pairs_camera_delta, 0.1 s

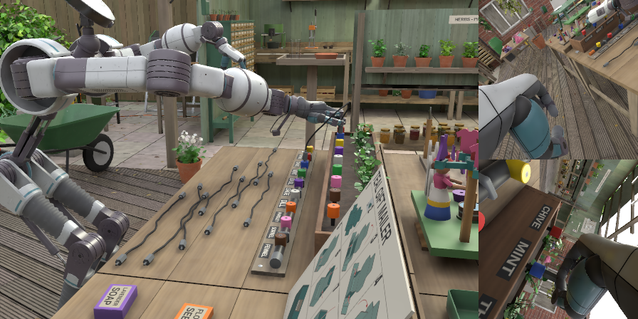R 350 -124 1588, 79 35 -51, 60 -24 77, 0, tips 25 50 132, 28 64 134, 9 55 79. L -22 -357 2155, 1 96 28, -92 -10 38, 9, tips 24 -37 133, 26 -79 136, 9 -54 93. Base. Camera 499, -1 -96 -28

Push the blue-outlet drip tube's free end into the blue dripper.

R: position x=+2 y=+13 z=+1 rotation rx=-0.4 ry=+0.0 rz=+0.2 grip=+1 thumb thumb_x=+5 thumb_y=+27 thumb_z=-19 index index_x=+6 index_y=-26 index_z=-19 middle middle_x=+0 middle_y=+1 middle_z=+0 | L: position x=+3 y=+1 z=+0 rotation rx=+0.0 ry=+0.0 rz=+0.1 grip=+1 thumb thumb_x=+0 thumb_y=+0 thumb_z=+0 index index_x=+0 index_y=+0 index_z=+1 middle middle_x=+0 middle_y=+0 middle_z=+0 | base forward=+0 left=+0 turn_left=+0.0
